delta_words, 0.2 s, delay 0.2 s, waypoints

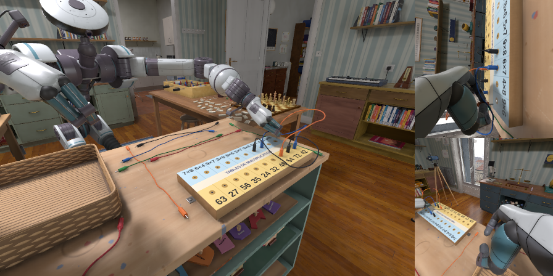R -260 129 379, 28 88 39, 81 0 -58, 11, tips 24 36 133, 26 81 135, 8 54 93. L 287 301 704, 76 65 -2, -3 7 100, 0, tips 24 -42 134, 27 -68 136, 9 -56 78. Camera 372, -1 41 91, 100 2 0

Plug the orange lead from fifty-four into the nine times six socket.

R down 1 tipaway 0 close 1t500500500i500500500m499500500 L down 1 tipaway 0t501494497i501505497m500501501
